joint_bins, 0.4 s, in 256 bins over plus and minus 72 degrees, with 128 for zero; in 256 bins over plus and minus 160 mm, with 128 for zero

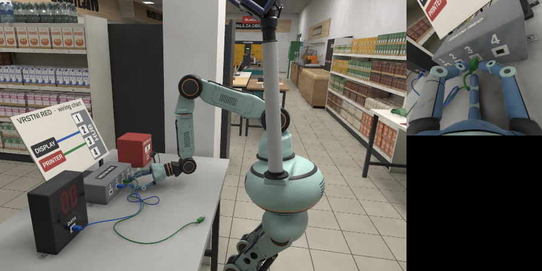R joints -23 57 119 -17 -80 151, 493 315 42, 74 64 -22, 12 -45 -88, 21, tips 0 -18 147, 16 9 146, -16 9 146. Torso joints 274. Base. Camera -286 1218 599, 42 -86 -29, -90 -44 2

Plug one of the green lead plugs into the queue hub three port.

125 128 128 132 128 128 13 128 134 128 126 127 128 132 125 128 128 128 128 128
